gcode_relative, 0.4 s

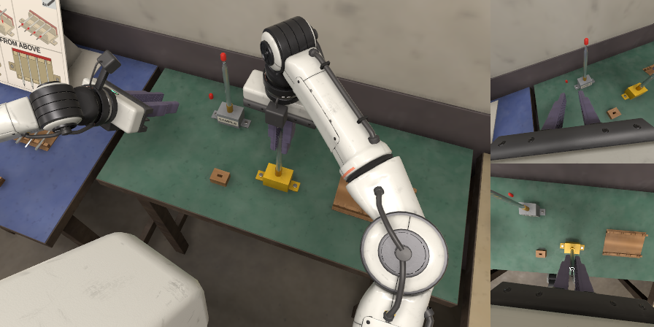R 559 -46 166, 0 0 -100, -11 -99 0, 11. L 586 215 173, 67 -22 -71, -31 -95 0, 32. Camera 174 -123 797, 45 18 -87, 31 -95 -4

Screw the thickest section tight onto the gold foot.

T1 G91 G1 X0.0 Y0.0 Z0.0 A0.0 B0.1 C-0.5 S45.5
